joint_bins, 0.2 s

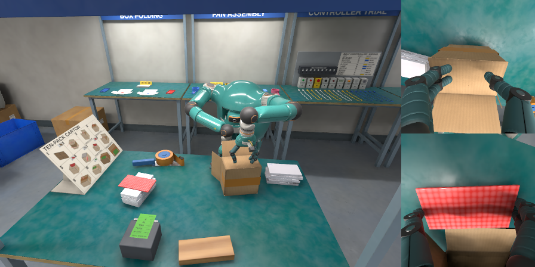R joints 114 15 -82 75 88 -82 -53, 463 132 13, 0 0 -100, -73 69 0, 126, tips 0 -87 138, 12 87 139, -12 86 139. L joints 119 67 -76 66 -75 101 -21, 604 299 202, -9 -6 -99, 66 -75 -2, 60, tips 0 39 146, 12 -37 147, -12 -38 146. Torso joints 376. Base. Camera 1373 611 765, -72 -52 -46, -58 81 -1

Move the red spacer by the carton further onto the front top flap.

130 125 130 125 128 128 130 255 128 128 128 128 128 128 128 128 128 128 128 128 128 128 128 128 121 128 128 128 128 128 128 128 128 128 128 128 128 128
